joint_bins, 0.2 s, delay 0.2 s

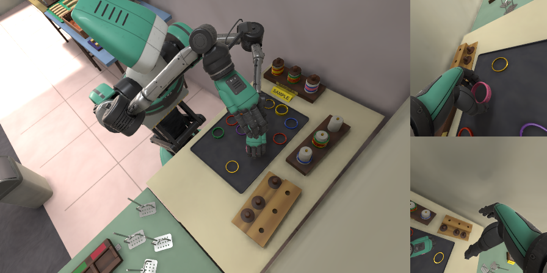R joints 133 6 -76 52 -106 102 -128, 585 -18 472, 0 0 -100, 99 -17 0, 96, tips 15 -12 123, 21 106 124, 4 106 125, -13 107 122, -28 104 102. L joints 90 50 -89 106 83 -48 -1, 520 75 58, 0 0 -100, -55 84 0, 53, tips 15 -12 125, 21 -80 126, 4 -80 126, -12 -74 122, -27 -76 109. Torso joints 203. Base. Camera 816 -288 985, -46 26 -85, 73 66 -20

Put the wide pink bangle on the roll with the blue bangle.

128 128 128 128 128 128 128 255 128 128 128 128 128 128 128 128 128 128 128 128 128 128 128 130 117 138 93 145 115 100 102 128 128 128 128 128 128 128 128 128 128 128 128 128 128 128 128 128 128 128
